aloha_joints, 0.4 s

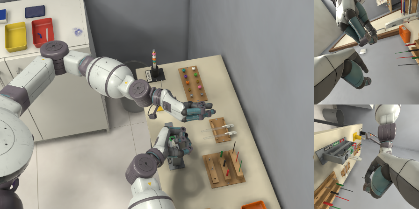R joints 121 47 -85 131 21 -54 0, 745 -4 978, 92 -10 -39, 12 99 5, 0, tips 24 49 133, 28 65 135, 9 55 84. L joints 100 54 -66 116 -29 -12 40, 839 66 1035, 97 -23 -9, 16 88 -45, 7, tips 21 -39 153, 23 -78 155, 9 -54 93. Torso joints 278. Base. Camera 416 -693 2241, 17 56 -81, 94 -34 -3
[1.753, 0.939, -1.155, 2.019, -0.505, -0.206, 0.691, 0.06, 0.021, -0.039, 0.153, 0.023, -0.078, 0.155, 0.009, -0.054, 0.093, 2.117, 0.812, -1.490, 2.279, 0.362, -0.943, 0.007, 0.00, 0.024, 0.049, 0.133, 0.028, 0.065, 0.135, 0.009, 0.055, 0.084, 0.278, 0.000, 0.000, 0.000]

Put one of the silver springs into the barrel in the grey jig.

[1.752, 0.935, -1.154, 2.018, -0.505, -0.208, 0.686, 0.06, 0.021, -0.038, 0.154, 0.023, -0.078, 0.155, 0.009, -0.054, 0.093, 2.086, 0.698, -1.482, 2.331, 0.262, -1.115, 0.049, 0.00, 0.024, 0.050, 0.132, 0.029, 0.063, 0.134, 0.009, 0.055, 0.083, 0.277, 0.000, 0.000, 0.000]
